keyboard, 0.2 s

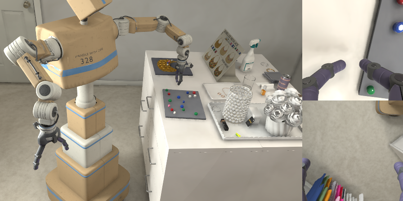R -324 894 854, 0 100 0, 62 0 79, 126, tips 0 -74 146, 0 74 147. L 280 1013 1743, 0 100 1, 22 1 -97, 20, tips 0 19 146, 0 -18 147. Base. Camera 1071, 5 56 83, 100 -9 0

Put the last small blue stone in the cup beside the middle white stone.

L> d7 f1 s46 e3
